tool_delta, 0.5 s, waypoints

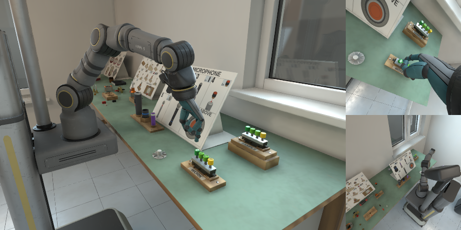R 24 254 549, -40 91 -11, 87 42 25, 0, tips 27 65 79, 24 93 102, 4 34 53. Base. Camera 379, 0 33 94, 100 1 0

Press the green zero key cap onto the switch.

R443436460500501501500t500500500i500500500m500500500 B500500500
